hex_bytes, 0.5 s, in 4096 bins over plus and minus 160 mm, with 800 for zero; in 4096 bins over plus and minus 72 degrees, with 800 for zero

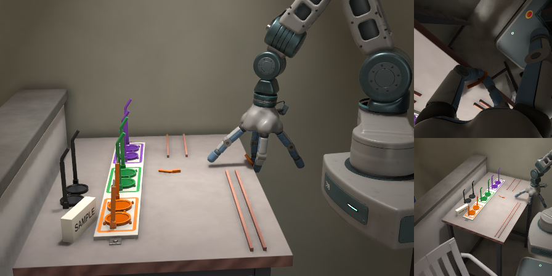R 125 493 1303, -11 99 -1, 8 0 -100, 5, tips 0 -12 157, 116 0 144, 0 13 157, -116 0 145. Base. Camera 494, 0 31 95, 100 0 0

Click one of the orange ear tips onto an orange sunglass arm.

8137FF8518037B17FFFFF8008008008298007D6800800800800800800800800800
